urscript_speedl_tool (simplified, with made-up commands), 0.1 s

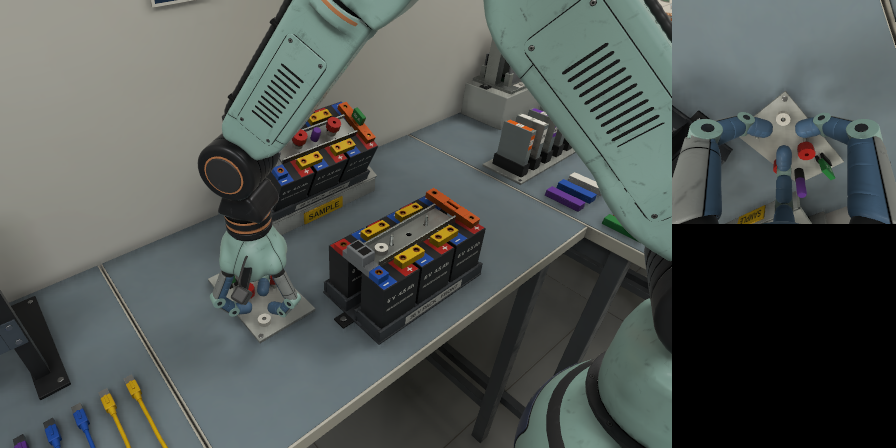R -117 539 490, 0 100 0, -86 0 51, 29, tips 0 -22 133, 19 11 133, -19 11 133. Base. Camera 584, -1 62 79, 100 1 0

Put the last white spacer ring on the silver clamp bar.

speedl(in_tool([0.000, -0.001, 0.078, 0.00, 0.00, -0.05]), a=5)
rq_move(203)
set_thumb([0.000, 0.000, 0.000])
set_index([0.000, 0.000, 0.000])
set_middle([0.000, 0.000, 0.000])
set_base([0.000, 0.000, 0.00])
